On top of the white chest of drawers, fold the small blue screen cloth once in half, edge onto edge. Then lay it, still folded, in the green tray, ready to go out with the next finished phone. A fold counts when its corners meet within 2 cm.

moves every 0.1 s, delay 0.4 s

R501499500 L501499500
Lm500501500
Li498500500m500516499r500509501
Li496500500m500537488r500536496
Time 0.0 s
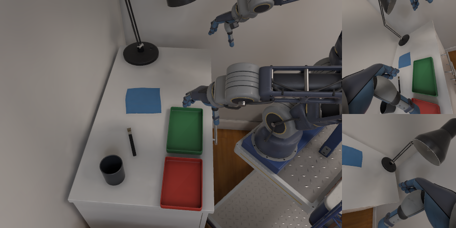C550 R545644460500600500435500576081t513490603i518589604m503590605r489590602e643578433 L523647374500600500565500424080t513510603i518411604m503411605r489410602e618595342

Li496500500m501547468r502554473
Li497500500m502535463r502544457
Lr502520462
hold
Lm500501494r500501494
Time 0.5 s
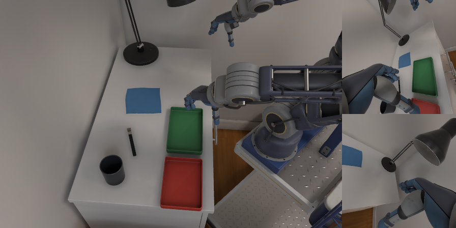C550 R545644460500600500435500576081t513490603i518589604m503590605r489590602e643578433 L523647374500600500565500424073t513510603i515411604m503438599r489434602e618595342

Lm500500496r500500496
Rm500499500 Lm500500497
Ri498500500m500484499r500491501
Ri496500500m500463488r500464495
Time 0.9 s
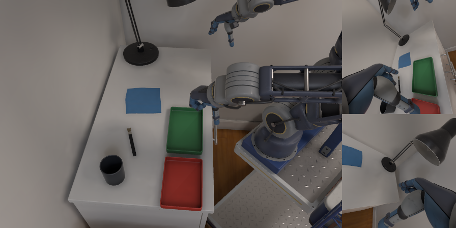C550 R545644460500600500435500576081t513490603i518589604m503590605r489590602e643578433 L523647374500600500565500424060t513511603i513411604m505464566r491467559e618595342

Ri496500500m501453468r502446473
Ri497500500m502465463r502457456
Rr502480461
Rr501497479
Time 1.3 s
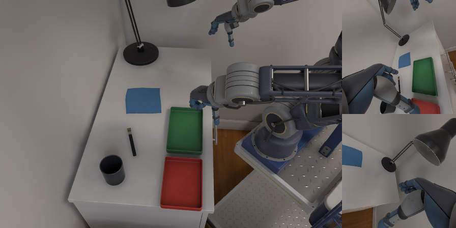C550 R545644460500600500435500576081t513490603i517589604m503580605r489584603e643578433 L523647374500600500565500424060t513511603i513411604m505464563r491467556e618595342

Rm500499494
Rt500501500i500499500m500500496r500500497 Lt500499500i500501500
R500504501501496500500t500505501i500496501m500500497 L495503504t500496501i500504501m500500499r500500499
R498510504502490500500t500521504i500480504m500500497r500500498 L487508512500499500500t500483504i500517504m500500498r500500498
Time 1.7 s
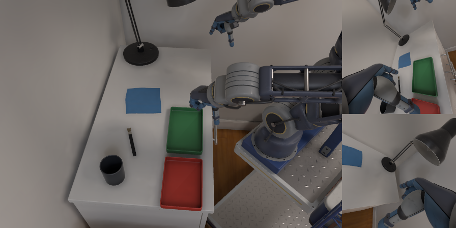C550 R545644460500600500435500576061t513490603i513589604m505537568r491533560e643578433 L523647374500600500565500424060t513511603i513411604m505464563r491467556e618595342

R496515506502485500500t500504501i500496501m500500499r500501500 L478513521500498500500t500496501i500503501m500499500r500499500
R496517507502483499500 L471518527i499500500m500500501
R496518507503482499500t500497499i500503499 L466521531501498501500t500501499i500498499m500500501r500500501
R496518507503482499500t500514501i500486501m500500499r500500498 L465521533501497501500t500498499i500501499
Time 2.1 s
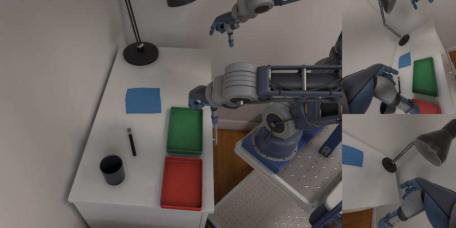C550 R545646460500600501432499573056t513493604i513586605m505537563r492533556e643578433 L521648376500600500565500424056t513508604i513414605m505464562r491467555e617595342

R496518508502483500500t500503499i500496499m500500501r500499500 L466521533500497501500t500497500i500502500
R496517507502483500500t500500499i500500499 L466520531500497501500t500487502i500511501m500500498r500500498
R497516507502483499500t500497499i500502499m500500501r500500501 L467520530t500492500i500502498m500500499r501500500
R497515507503484499500t500502500 L468520529501498501500t500493499m500500501
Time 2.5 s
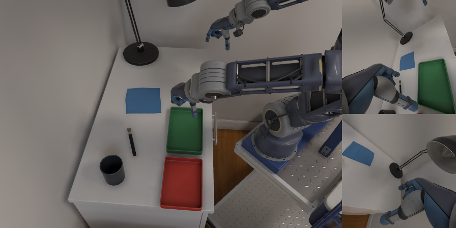C550 R543653463501600505416498554048t513498605i513580606m505537562r492534556e641578434 L508656388500600501567500426048t513503605i513421607m505463563r491466556e602589347

R496516506503484500500t500507500i500492500m500500499r500500499 L469520529501498501500i500496497m500500501r500500501e455507507
R497516506503484500500t500503500i500496500r500501500 L469520529500498501500t500502499i500497499e454511503
R497516507503484499500t500502500i500496500r500500501 L468521530t500501500i500501500
R496516508503483499500t500502500i500497500r500500501 L467523531t500490499i500512499m500500499r500500499
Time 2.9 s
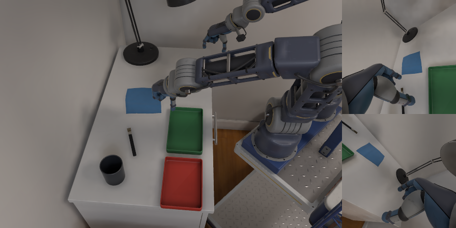C550 R541661467501600508405498531041t513502605i513575606m505537563r492534556e636578435 L494665401500600501570500428033t513493606i513430608m505463561r492466555e582585355

R496517507502482500500t500507500i500496500m500500501 L466524532t500497500i500503500m500500501r500499500
R496517507502481500500t500508500i500495500 L466524532t500496500i500503500m500500501r500499500
R496517507503481499500i500495500e486506523 L468524530t500502500i500498500r500500501
R496516507503482500500i500495500e487507523 L473521525r500501500
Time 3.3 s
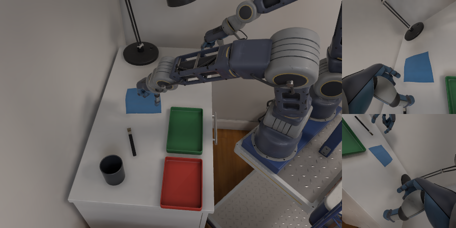C550 R539668470499599512400498508034t513507605i513570606m505537562r492534556e630579438 L480674414500600501571501430034t513493605i513428606m505463562r492466556e562589359

R497515507502485500500t500504500i500496500e488507520 L479515520t500502500m500500499
R498509503502490500500t500505499i500494499m500500499r500500499 L488508511e485511506
Rt501515497i501485497m500500498r500500498
Rt500501500i499500500m501500500r500500499 L501499500
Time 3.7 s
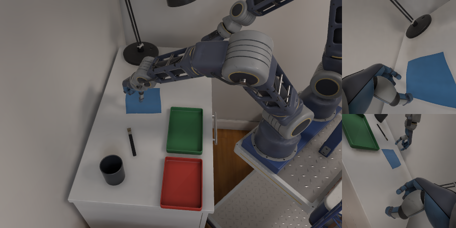C550 R537676474497599515402500481024t513514605i513564606m505537563r492534556e624581445 L465685428500600501571501430027t513488605i513432605m505463563r492466556e543596368

Ri499504501m500500501
Rr500500501
Ri500503500
L501498499
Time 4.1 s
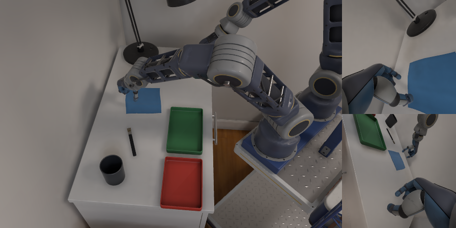C550 R536679475495598517405500470009t513523604i513553604m505537561r492534555e621583450 L461688432499600501571501430029t513489605i513432605m505463562r492467555e536601372

R502499499 L501497498
hold
hold
hold
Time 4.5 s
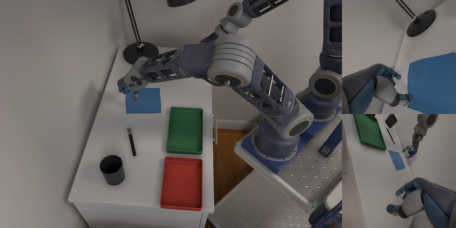C550 R536679475495598517405500470018t513518605i513560605m505537563r492534555e621583450 L461688432499600501571501430029t513489605i513432605m505463562r492467555e536601372

L511504504t500497500i500503500
L520508509t501490499i501510499m500500499r500499499e504495506
L523511511499500499500t500495500i500505500m500500501r500499500e504494508
L522512511t501482497i501517497m500500498r500500498e502495510
L517512508t499502500i499497500m500500501r500500501
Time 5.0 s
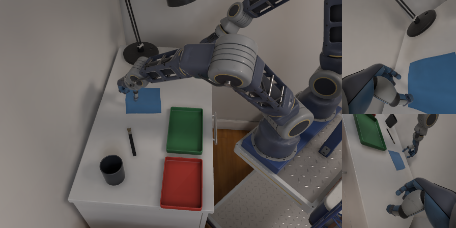C550 R536679475495598517405500470018t513518605i513560605m505537563r492534556e621583450 L461688432499600501571501430029t513489605i513432605m505463562r492467555e536601371

L511511505i499495501
L506511503
L504511501
L502506500
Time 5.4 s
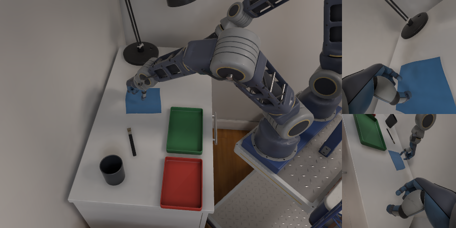C550 R536679475495598517405500470018t513518605i513560605m505537563r492534556e621583450 L469693436500600500571500430015t513481604i513441605m505463562r492466555e537598375

hold
L501499500
hold
hold
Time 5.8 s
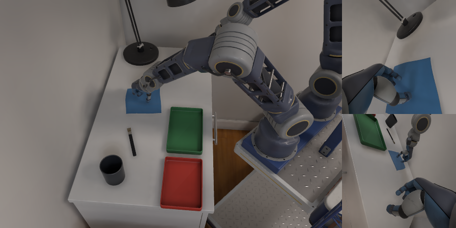C550 R536679475495598517405500470018t513518605i513560605m505537563r492534556e621583450 L472698438500600500571500430022t512485604i512436606m505463563r492466556e537598378

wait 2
L501501499
L501502499
L501503500
L501502500
hold
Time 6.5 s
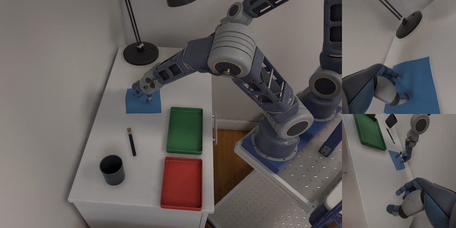C550 R536679475495598517405500470018t513518605i513560605m505537563r492534556e621583450 L472699438500600500571500430022t512485604i512436606m505463563r492466556e536599378

hold
L504501502499501499500
L509502508499502499500t501500501
L516502514500503500500i501499500
L524503519500504500500t501500500
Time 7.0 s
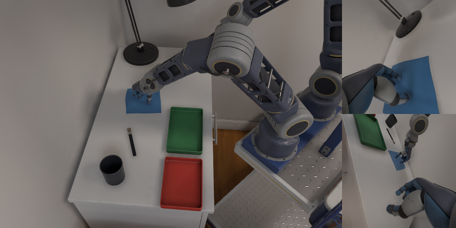C550 R536679475495598517405500470018t513518605i513560605m505537563r492534556e621583450 L472700438500600500571500430022t512485604i512437605m505463563r492466556e536599379

L530503521499505499500
L534503519499505499500
L537502514500505499500
L539503509500507499500
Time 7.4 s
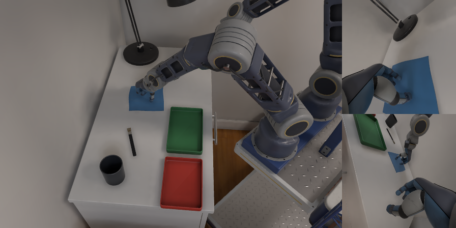C550 R536679475495598517405500470018t513518605i513560605m505537563r492534556e621583451 L477700442500600500569500428022t512485605i513436605m505463563r492466556e537598381

L540503505499508499500i500501500
L540502501499507499500t501501500
L540502497500507499500
L539502495500507499500
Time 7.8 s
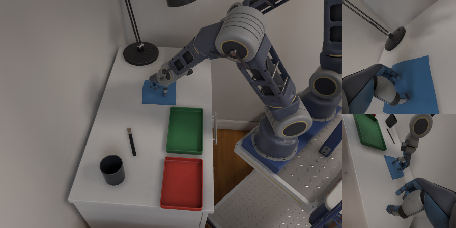C550 R536680475495598517405500470018t513518605i513560605m505537563r492534556e620583451 L490700449500600500563500423023t512485604i513435605m505463563r492466556e542594388

L535502495499506499500i501502500
L527502495499504499500t501501501
L518502496500503499500
hold
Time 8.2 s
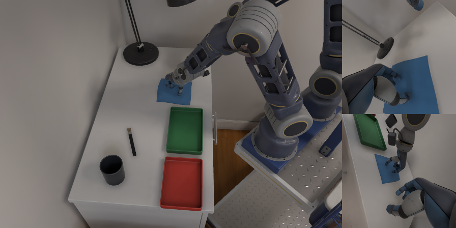C550 R536679475495598517405500470018t513518605i513560605m505537563r492534556e621583450 L506700450500600500555500416023t513485604i512435605m505463563r492466556e548590388

hold
hold
R492503498501497501500 L497493496t501505500i500497500
R482508496502494501500 L491484494t501506500
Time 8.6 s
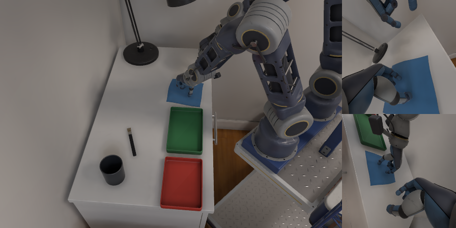C550 R536679475495598517405500470018t513518605i513560605m505537563r492534556e621583451 L516700449500600500550500413022t513485605i513436605m505463563r492466556e553587386

R473512494502491501500 L481481491500499501500t500504499i500497500
R467514493503489502500 L474484487500498501500t499501499
R466514493503488503500 L467490485501497500500t499499500
R468513493503489503500 L465495484501497500500t499494500i499505500
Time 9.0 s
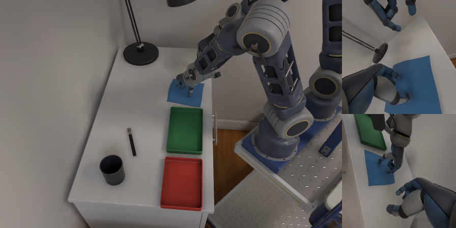C550 R534681475494598517406500467018t513518605i513560605m505537563r492534556e619583451 L514698448501600499550499413025t513487605i513435605m505463563r492466556e553587384

R474511495503491502500 L471497487i500505500
R482508496502494501500 L479498490500499501500t500495500i500505500
R491503498501497501500 L489498494
L497499498t501486497i501514497m500500498r500500498
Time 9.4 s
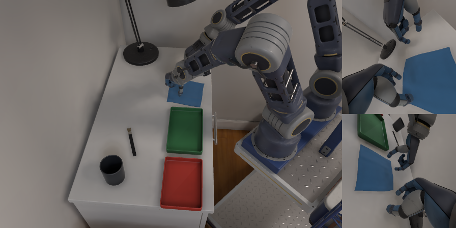C550 R518688472487597520413499451018t513518605i513560605m505537563r492534556e606591460 L500692442500600500553500415026t513488604i513434605m505463563r492466556e549591371

R501499500 Lt500495499i500505499m500500499r500500499
Lt501485496i502515496m500500498r500500498
Lt499506502i499493502m500500501r500500501
hold
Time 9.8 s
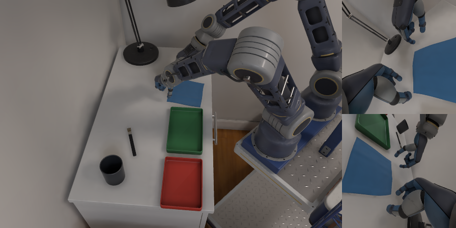C550 R513690471485597521416499446018t513518605i513560605m505537563r492534556e602594462 L494692439500600500554500416019t513483604i513439605m505463563r492466556e546594367

hold
R501499501 L501499501t500504500
hold
hold
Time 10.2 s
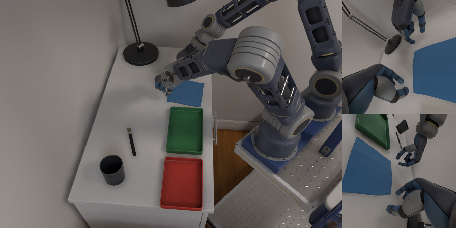C550 R513690471485597521416499446018t513518605i513560605m505537563r492534556e602594462 L494692439500600500554500416008t513475603i513446604m505464561r492466555e546594368

hold
hold
R495504493 L507503500501499500500
R488509488500499500500 L513507500
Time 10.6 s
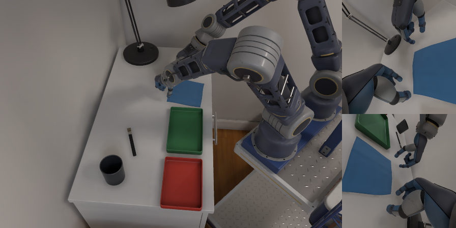C550 R513690471485597521416499446018t513518605i513560605m505537563r492534556e602594462 L494692440500600500554500416017t512482604i513440606m505463562r492466555e546594368

R486511486 L513509500500499500500
R488511488500499500500 L510508501500499500500
R491511491 L507507500
R495510495 L506507500
R498510497 L504508500
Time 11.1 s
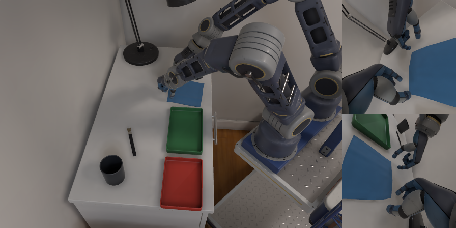C550 R509693468485597521416499445018t513518605i513560605m505537563r492534556e599596462 L498694440500600501555501416017t512482604i513440606m505463562r492466555e547593370

R500509499 L502508500
R500506499
L501501499
hold
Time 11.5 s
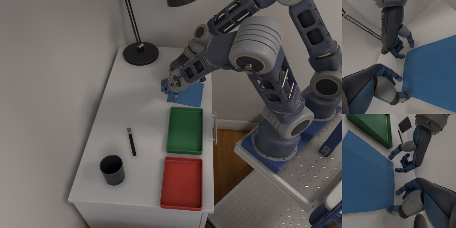C550 R506698465485597521417499445018t513518605i513560605m505537563r492534556e595599463 L500698440500600501555501417017t512482604i513440606m505463562r492466555e547592374

hold
R501500499t500505499i500498500 L502500500t500498500i500504499
R500501497t501509498i501494499m500500498r500500498 L502500502t501494499i501508498m500500498r500500498
R500501495t501511498i501492498m500500497 L502500504t501492499i501509498m500500497
R500502494r500500497 L502500505t501493499i501507499r500500497
R500502494i500496499m500500497 L502500505t500495499m500500497
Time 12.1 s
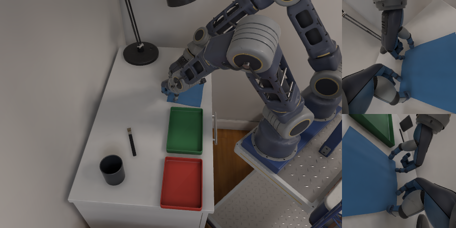C550 R506700465485597521417499445018t512518605i513560605m505537563r492534556e594601465 L500700440500600501555501417017t512482604i513440606m505463562r492466555e546592376

R500502495i500498500m500500497r500500498 L502500504t500496500i500503500r500500498
R500502496t501502500i500498500r500500498 L501500503t500496500i500503500m500500497r500500498
R500502497t501502500i500498500m500500497r500500498 Li500503500r500500498
Rt501503500r500500498 L501501500t500497499i500503499m500500497r500500498
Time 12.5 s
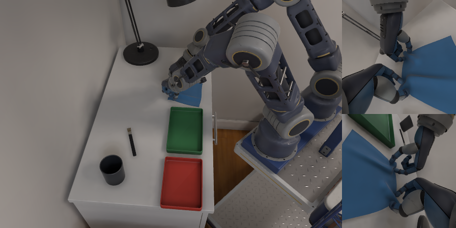C550 R505700464485597521417499445005t512527603i514553604m505537560r492534553e593601465 L501700442500600501555501417006t513475603i514448604m505463560r492466553e546592377

R501503499i500499500m500500498r500500498 Lt500496499i500504499r500500498
R501503500i500499500m500500498r500501498 Lm500500498r500499498
Rt501502500i500499500r500501498 Li500502500m500499498r500499498
Ri500499500m500501498 L501501499
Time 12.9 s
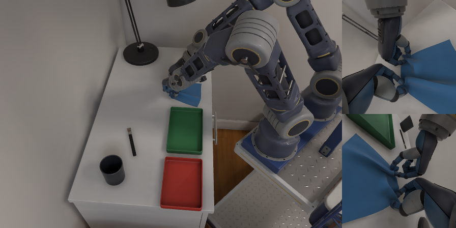C550 R505700462485597521417499445001t512530602i514550603m505537557r492534551e593601464 L501700443500600500555500417001t513471603i514452604m505463556r492466551e546591379

Ri500499500r500501499 Li500502500r500499499
Ri500498500r500501499 Lt500497500r500499499
R502502500
Rt501501500 Li501503499
Lt501496499
Rt501502500
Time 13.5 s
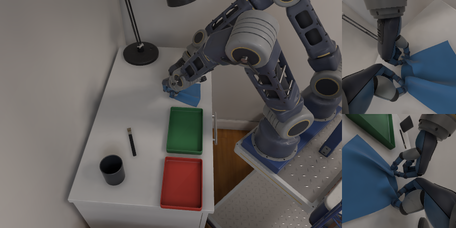C550 R505700462485597521417499445000t512533602i514548603m505537553r492536547e593601464 L501700443500600501555501417000t513469603i514455604m505462553r492464547e546591379

Ri500498500
hold
R501499500501499501500 L501499499
R502492501501499503500i500497500 L501492498500501500500
R503484502501500505500t501503499 L501484497500503500500i500504499
R503477502502500507500 L500478496500504500500
R502479502502500507500t501504499i500496499 L500480497501503500500
R501488502 L500488498
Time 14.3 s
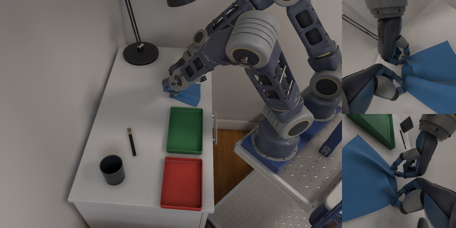C550 R505700462483596521417498444000t512533603i514548604m505537553r492536547e593601465 L501700443500600500555500417000t513468603i515455604m505462553r492464547e546591379

L501496499500501500500
Rt501505499i501496499
hold
hold
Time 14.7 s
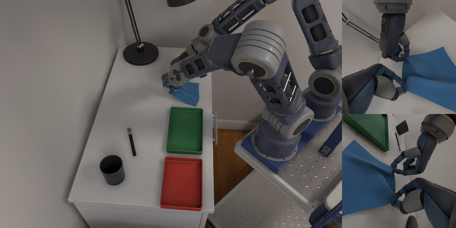C550 R505692463475594523418492444000t512533603i514547604m505537553r492536547e600599470 L501692442500600501552501414000t513468603i514455604m505462553r492464547e549592370

Ri500495498
R501500499t501505498
L500499499
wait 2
R500498499500500501500 L501498499
